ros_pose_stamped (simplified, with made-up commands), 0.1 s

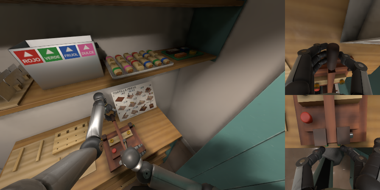R 332 86 115, 26 16 -95, 50 -86 0, 40, tips 0 -29 145, 23 102 129, 0 28 147, -23 102 129. L 649 272 107, -3 -21 -98, 49 -86 17, 25, tips 0 22 144, 23 -19 146, 0 -21 146, -23 -19 146. Base. Head 0 41. Camera 139 1 811, 75 0 -66, 0 -100 0
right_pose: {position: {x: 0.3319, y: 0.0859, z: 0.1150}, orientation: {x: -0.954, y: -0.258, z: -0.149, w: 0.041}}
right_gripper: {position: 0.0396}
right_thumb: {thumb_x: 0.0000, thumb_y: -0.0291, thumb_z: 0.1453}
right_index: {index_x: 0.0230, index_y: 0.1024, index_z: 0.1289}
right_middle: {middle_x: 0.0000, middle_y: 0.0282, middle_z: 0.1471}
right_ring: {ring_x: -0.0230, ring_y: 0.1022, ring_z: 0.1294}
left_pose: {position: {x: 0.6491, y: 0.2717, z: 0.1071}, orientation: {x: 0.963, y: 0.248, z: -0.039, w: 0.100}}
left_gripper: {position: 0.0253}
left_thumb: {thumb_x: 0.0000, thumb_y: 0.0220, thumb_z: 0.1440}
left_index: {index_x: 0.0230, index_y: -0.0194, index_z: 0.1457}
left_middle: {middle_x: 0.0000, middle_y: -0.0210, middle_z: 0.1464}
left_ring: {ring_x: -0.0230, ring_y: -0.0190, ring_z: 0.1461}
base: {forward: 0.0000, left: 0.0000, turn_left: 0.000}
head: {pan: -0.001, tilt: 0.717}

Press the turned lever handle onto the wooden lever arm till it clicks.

right_pose: {position: {x: 0.3320, y: 0.0860, z: 0.1150}, orientation: {x: -0.954, y: -0.258, z: -0.149, w: 0.041}}
right_gripper: {position: 0.0397}
right_thumb: {thumb_x: 0.0000, thumb_y: -0.0292, thumb_z: 0.1453}
right_index: {index_x: 0.0230, index_y: 0.1019, index_z: 0.1296}
right_middle: {middle_x: 0.0000, middle_y: 0.0283, middle_z: 0.1470}
right_ring: {ring_x: -0.0230, ring_y: 0.1020, ring_z: 0.1296}
left_pose: {position: {x: 0.6483, y: 0.2707, z: 0.1071}, orientation: {x: 0.963, y: 0.248, z: -0.040, w: 0.100}}
left_gripper: {position: 0.0106}
left_thumb: {thumb_x: 0.0000, thumb_y: -0.0111, thumb_z: 0.1279}
left_index: {index_x: 0.0230, index_y: 0.0004, index_z: 0.1372}
left_middle: {middle_x: 0.0000, middle_y: 0.0019, middle_z: 0.1374}
left_ring: {ring_x: -0.0230, ring_y: -0.0014, ring_z: 0.1390}
base: {forward: -0.0002, left: 0.0000, turn_left: 0.000}
